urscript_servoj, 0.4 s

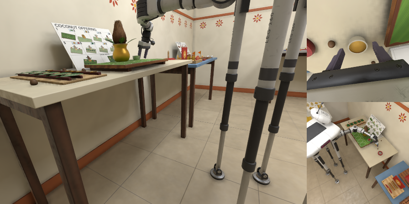R joints 17 89 94 70 107 79 113, 692 -523 826, 30 -12 -95, 39 92 1, 76. Torso joints 594. Base. Camera 430 701 866, 14 -93 -33, -99 -14 -5
servoj([0.3005, 1.5493, 1.6417, 1.2247, 1.8711, 1.3701, 1.9792])
rq_move(79)
set_torso([0.594])
set_base([0.000, 0.000, 0.0000])

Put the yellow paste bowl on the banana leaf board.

servoj([0.2994, 1.5456, 1.6449, 1.2263, 1.8762, 1.3627, 1.9768])
set_base([0.000, 0.000, -0.0001])
